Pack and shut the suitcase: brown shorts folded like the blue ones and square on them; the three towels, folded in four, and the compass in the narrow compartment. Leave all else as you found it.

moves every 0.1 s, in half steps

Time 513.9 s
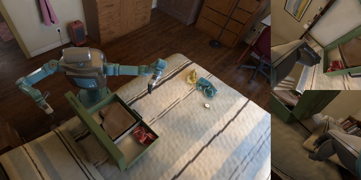C552 R355822421510599490569486429033t515522625i521571626m504571626e280802485 L546755446493595469540531586000t512458623i522452625m504444624e537773513

L508490578500492510500t502497499
L508488576500494510500
L507490564500494508500
L506494548500496506500
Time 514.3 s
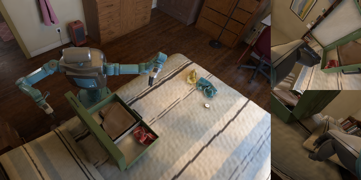C552 R354822421510599490569486429033t515522625i521571626m504571626e280802485 L547753460489594468534534588000t512458624i522452625m504444624e538775522

L505498526500498504500
hold
L500500500
hold
L498502498i501497501m500499500
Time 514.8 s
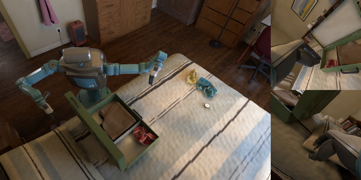C552 R354822421510599490569486429033t515522625i521571626m504571626e280802485 L548752462488594468533535588000t512458624i522452625m504444624e538776523

L495512486502498500500t501504500i502489503m500494501
L491522470502496498500t501518501i502479503m500486501e502510506
L488534451502496496500t501525501i501475501m500485500
L485542441502494496500t501523500i500481499m500486500
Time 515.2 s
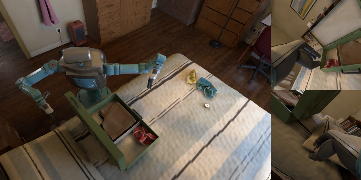C552 R354822421510599490569486429033t515522625i521571626m504571626e280802485 L546756458490594468532533589015t513467624i524440628m504435625e538777525

L483546437504492498500i499485497m500490500
L481546435502492498500i498491498
L481546433502492496500t501502500
L481546435502492496500t501500500i499499500
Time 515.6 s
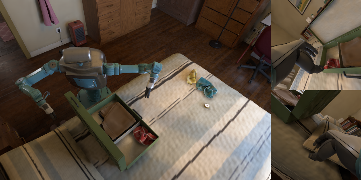C552 R355822421510599490569486429033t515522625i521571626m504571626e280802485 L542767443494595471527530592048t514485624i522421626m504423625e538778525

L481546435502494496500
L483546435502494496500t501499500i499501500
L483546435502492496500
L481546435502492496500
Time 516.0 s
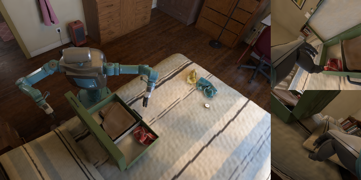C552 R354822421510599490569486429033t515522625i521571626m504571626e280802485 L539777429498596473523527594047t515485624i521422626m504422625e538777522

L481546435502492496500
L483548435502492498500
L481546435502494498500
L481546435502494496500
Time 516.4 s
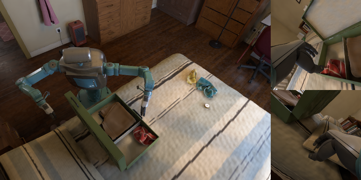C552 R355822421510599490569486429033t515522625i521571626m504571626e280802485 L535787415501597475519524595047t515484624i521422626m504422625e538777514

L481546435502492496500
L483546435502492496500
L483546435502492496500e492494452
L483544437502492496500e486496449
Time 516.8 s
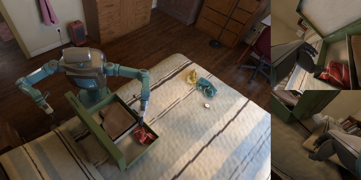C552 R354822421510599490569486429033t515522625i521571626m504571626e280802485 L532795403505597477515522597047t515484624i521422626m504422625e536777503

L485534447500494496500e488500457
L488530461500496496500
L495514480500498498500
L498504494
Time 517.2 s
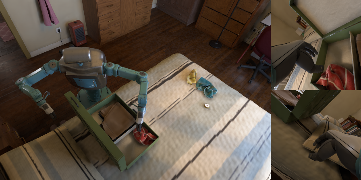C552 R355823421510599490569486429033t515522625i521571626m504571626e280802485 L529803393508597479511520597047t515484624i521422626m504422625e534777496

hold
L500500500
Lt500498501i500503500m500503500
L508506500498496500500t500495501i500505500m500504500
L516510499496490502500t500495500m500504500
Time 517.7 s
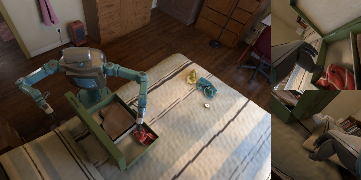C552 R354822421510599490569486429033t515522625i521571626m504571626e280802485 L529803393508597479511520597045t515484624i521423626m504424625e534777496

L524518499496486502500t500496499i500503499
L528522499494484504500t500499500i500501500
L532524500492482504500
L534522500492480504500
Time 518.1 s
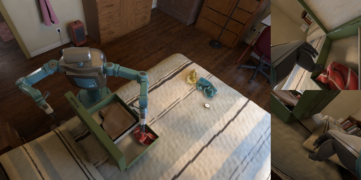C552 R355822421510599490569486429033t515522625i521571626m504571626e280802485 L535807392508596475498525597038t515480624i521427625m504427625e535779499

L532524500494480504500
L532524498494480504500
L532524498494482502500
L532522500492482502500
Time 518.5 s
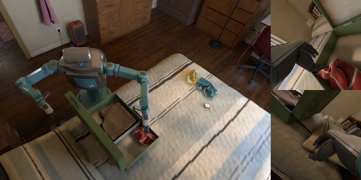C552 R354822421510599490569486429033t515522625i521571626m504571626e280802485 L542812392510595472484529594038t515480625i521427626m504427625e535780500

L532524500492480504500
L532524498492482504500
L526520497494484502500
L520514499496488502500
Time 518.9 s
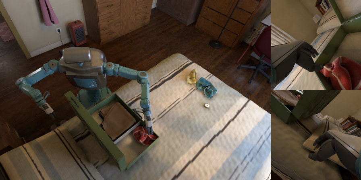C552 R355822421510599490569486429033t515522625i521571626m504571626e280802485 L549817391511594468471534590038t515480625i521427626m504427625e536781501

hold
hold
hold
L502502498502496500500t500505500i500495500m500495500
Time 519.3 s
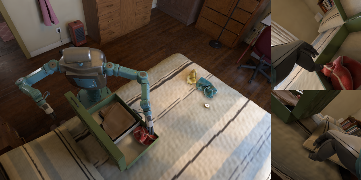C552 R354822421510599490569486429033t515522625i521571626m504571626e280802485 L550818391512594468469534589038t515480625i521427626m504427625e536781501

L504506496504492502500t500510500i500490500m500490500
L504510494504490502500
L506512494506488502500i500494500
L506512492508486504500
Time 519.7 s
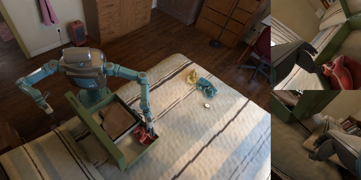C552 R354822421510599490569486429033t515522625i521571626m504571626e280802485 L551819391512595471463532587055t515488625i521418626m504418625e535782498

L506512492508486504500
L506512492506486504500
L506514494506486502500
L506514492506486502500
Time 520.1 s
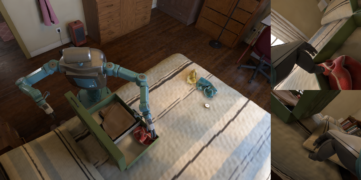C552 R355822421510599490569486429033t515522625i521571626m504571626e280802485 L552822389512597478452525584058t515489625i521417626m504417625e533782494

L506514492508486502500
L506512492508486504500
L506512494506486504500
L504510494506488502500
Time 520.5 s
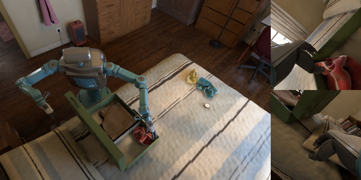C552 R354822421510599490569486429033t515522625i521571626m504571626e280802485 L554825388511598484443520580058t515489625i521417626m504417625e531783489

L504508496504492502500
L502504496502496502500
hold
hold
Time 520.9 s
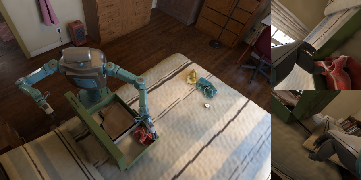C552 R355822421510599490569486429033t515522625i521571626m504571626e280802485 L554826387510599486440517578058t515489625i521417626m504417625e530783486

hold
L500502500t500495500i500504500m500505500
L502506500
L502512500i500504500e500496500
L502512500t500496500m500501500
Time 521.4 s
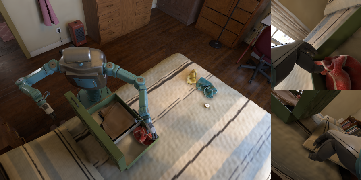C552 R355822421510599490569486429033t515522625i521571626m504571626e280802485 L554828387510599486440517578049t515485625i521420626m504421625e530783486

L502510500t500499500
L502512500
L502512500500500498500
L502512498
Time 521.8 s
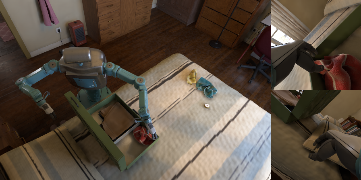C552 R354822421510599490569486429033t515522625i521571626m504571626e280802485 L555830387511598486440518578048t515484625i521421626m504422625e530783486

L502512498
L502512500
L502514500
L504516500
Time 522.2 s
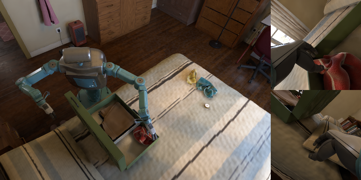C552 R354822421510599490569486429033t515522625i521571626m504571626e280802485 L555833387511598486440518578046t515484625i521421626m504424625e529784486

L502514498
L504514500
L500500500m500496501
Lm500494501
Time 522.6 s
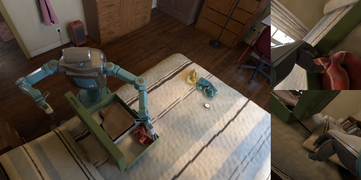C552 R354822421510599490569486429033t515522625i521571626m504571626e280802485 L555834387512598486440518578046t515484625i521421626m504424625e529785486

L502496498
L502498498m500494501
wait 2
Lm500493500
L500500500
L498504504498500500500
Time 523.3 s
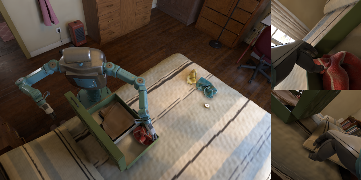C552 R354822421510599490569486429033t515522625i521571626m504571626e280802485 L555834388511598486440518578047t515484625i521421626m504423625e530785486

L496506506m500493500
L498508504498502500500
L500512502
L502512502498500498500m500499500
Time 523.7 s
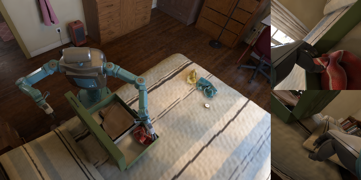C552 R354822421510599490569486429033t515522625i521571626m504571626e280802485 L554835388511598484441519578050t515484625i521421626m504418625e530785488

L502514500m500500501
L500512500m500501501
L500508500m500501500
Lm500502500
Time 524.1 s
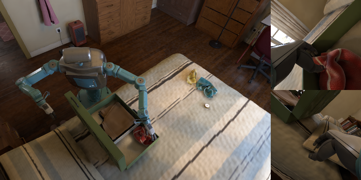C552 R354822421510599490569486429033t515522625i521571626m504571626e280802485 L555837389513598484441520578049t515484625i521421626m504418626e530786488

Lm500503500
Lm500503500
L498500500498500500500t500498500i500503500
Lt500495500i500506500m500506500
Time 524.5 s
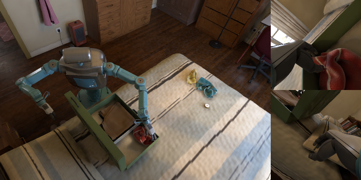C552 R354822421510599490569486429033t515522625i521571626m504571626e280802485 L555838389512598483441521578047t515484625i521422626m504422626e530786488

L500500500500500500500
Lt500495500i500506500m500506500
Lt500495500i500506500m500506500
Lt499495500i500506500m500506500
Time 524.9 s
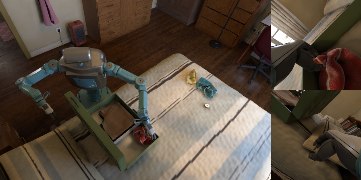C552 R354822421510599490569486429033t515522625i521571626m504571626e280802485 L555838389512598483441521578036t516479625i521428626m504428626e530786488

Lt499495500i500507500m500506500
Lt500494499i500507499m500506499
Lt500494499i500507499m500506499
Lt500495500i500506500m500506500
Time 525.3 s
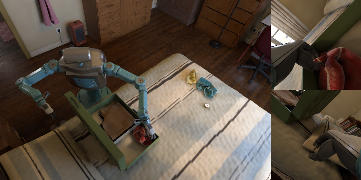C552 R354822421510599490569486429033t515522625i521571626m504571626e280802485 L555838389512598483441521578022t515473624i521437625m504435625e530786488

Lt500496500m500505500
Lt500497500i500504500m500505500
Lt500495500i500506500m500506500
Lt500495500i500506500m500505500
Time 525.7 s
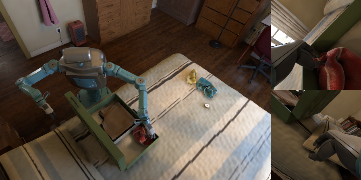C552 R354822421510599490569486429033t515522625i521571626m504571626e280802485 L555838389512598483441521578010t515468624i521443626m504443626e530786488

Lt500495500i500506500m500505500
Lt500494500i500507499m500506500
Lt499493499i500508498m500506499
Lt499495499m500506499
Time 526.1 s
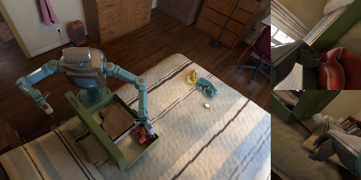C552 R354822421510599490569486429033t515522625i521571626m504571626e280802485 L555838389512598483441521578004t516467626i521447626m504448626e530786488

Lt500491498m500503499
Lt500485496i499510497m500504498
Lt501478493i498513495m500506497
Lt501477492i498515494m500507496
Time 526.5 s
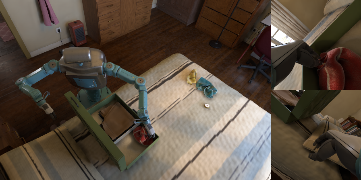C552 R354822421510599490569486429033t515522625i521571626m504571626e280802485 L555838389512598483441521578002t515467626i521449626m504450626e530786488

hold
L502500498
L502500496
L502500496
L504500496
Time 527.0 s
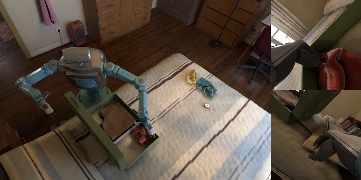C552 R354822421510599490569486429033t515522625i521571626m504571626e280802485 L555838388512598483441521578002t515467626i522450626m503450626e530786488

L504500496
L504500496
hold
hold
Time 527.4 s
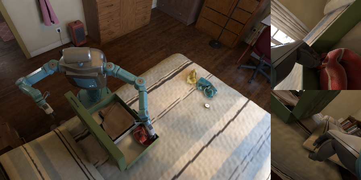C552 R354822421510599490569486429033t515522625i521571626m504571626e280802485 L556838387512598483441521578002t515467626i522450626m503450626e530786487

hold
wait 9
L492486500500502500500
L482470499498504498500
L472452501496506498500
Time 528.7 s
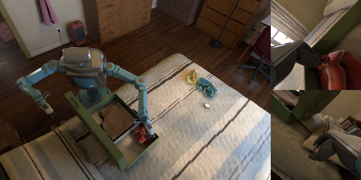C552 R354822421510599490569486429033t515522625i521571626m504571626e280802485 L553833387513598482442522579002t515467626i522450626m503450626e530786488

L468442500496506498500
L468436502496508498500
L470436505496508496500
L476434509494506496500
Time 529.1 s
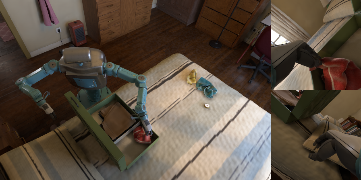C552 R354822421510599490569486429033t515522625i521571626m504571626e280802485 L547822388514597479447525581002t515467626i522450626m503450626e532783491

L479432511492506496500
L483432515490506496500
L483432515490506496500
L483432515492506496500
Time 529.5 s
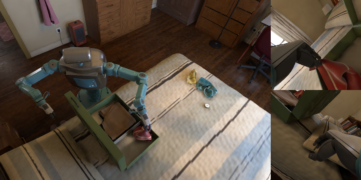C552 R355822421510599490569486429033t515522625i521571626m504571626e280802485 L543805391517594471452534581002t515466626i522450626m503450626e534780496

L481430513492506494500
L483432515490504494500
L483432515490504496500e505484516
L483432515490506496500
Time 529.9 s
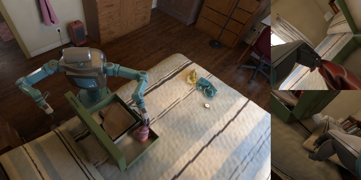C552 R355822421510599490569486429033t515522625i521571626m504571626e280802485 L539790394519591464456541580001t515466626i522450626m503450626e535778499

L481430513490506496500
L483434515492506496500
L485432519492506496500
L491434528490506496500
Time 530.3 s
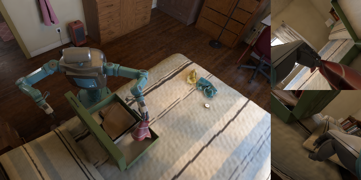C552 R354822421510599490569486429033t515522625i521571626m504571626e280802485 L536778396521588458461547579001t515466626i522450626m503450626e535775501

L494438534488506495500
L496438538488506495500
L496438538490506496500
L496438536490506496500
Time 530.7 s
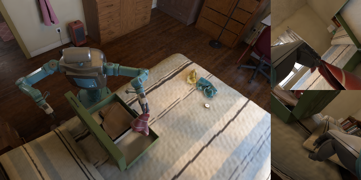C552 R354822421510599490569486429033t515522625i521571626m504571626e280802485 L535763405522583449466555576001t515466626i522450626m503450626e537775506

L496438536488506495500
L496438538488506495500
L496438538490504496500
L496440538490506496500
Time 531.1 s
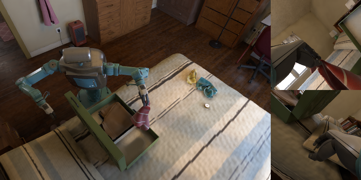C552 R355822421510599490569486429033t515522625i521571626m504571626e280802485 L534749412522578442471562573001t515466626i522450626m503450626e537774510

L496440538490506496500
L500450546492504496500
L503462554494502498500
L509474563
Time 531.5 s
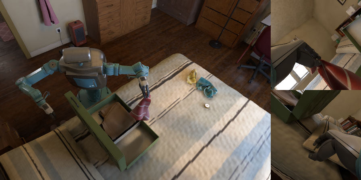C552 R354822421510599490569486429033t515522625i521571626m504571626e280802485 L534740421523574437475567570001t515466626i522450626m503450626e538774514

L511482567
L511486569
L511486571
L511486571e503512528
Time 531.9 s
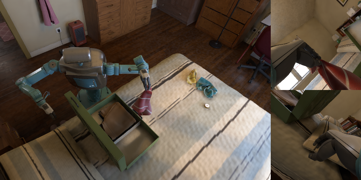C552 R355822421510599490569486429033t515522625i521571626m504571626e280802485 L537736437523574437475567570001t515466626i522450626m503450626e538776522

L511486571e501516522
L511486569
L511488567
L509490557
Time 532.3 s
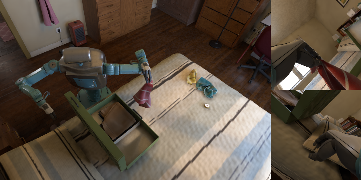C552 R355822421510599490569486429033t515522625i521571626m504571626e280802485 L539734452523574437475567570001t515466626i522450626m503450626e538779527

L506492542
L503494522
L502498508
hold
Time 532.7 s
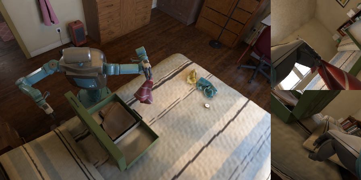C552 R354822421510599490569486429033t515522625i521571626m504571626e280802485 L540733456523574437475567570001t515466626i522450626m503450626e538779528

hold
hold
hold
hold
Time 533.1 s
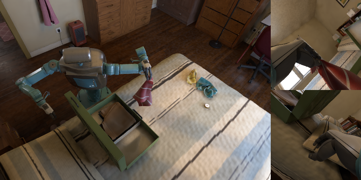C552 R354822421510599490569486429033t515522625i521571626m504571626e280802485 L540733456523574437475567570001t515466626i522450626m503450626e538779528

hold
hold
hold
hold
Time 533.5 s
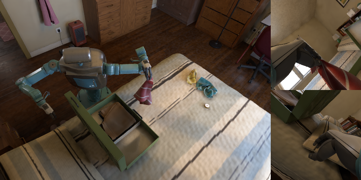C552 R355822421510599490569486429033t515522625i521571626m504571626e280802485 L540733456523574437475567570001t515466626i522450626m503450626e538779528

hold
hold
hold
hold
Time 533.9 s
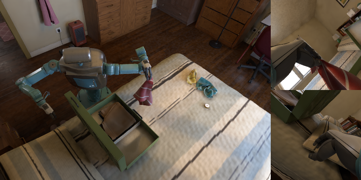C552 R355822421510599490569486429033t515522625i521571626m504571626e280802485 L540733456523574437475567570001t515466626i522450626m503450626e538779528

L500498500
R500488502e506498502 L500488504e499488518
R500470502498500500500e512492505 L500472506498500500500e496464542
R500454502e516482505 L500456508e495444556
